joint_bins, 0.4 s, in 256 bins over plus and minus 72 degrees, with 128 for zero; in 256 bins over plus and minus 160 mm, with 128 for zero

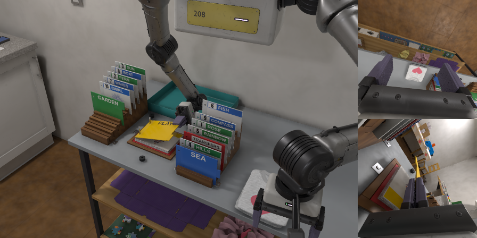R joints -30 15 -75 43 -105 -105 83, -74 -207 84, 99 -12 -10, 6 -31 95, 2. L joints 50 45 -56 95 63 -95 41, 536 289 387, 0 0 -100, 0 -100 0, 94. Torso joints 653. Base. Camera 1016 275 943, -75 -33 -57, -40 92 0

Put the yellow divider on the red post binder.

128 128 128 128 128 128 128 44 128 128 128 128 128 128 128 255 128 128 128 128
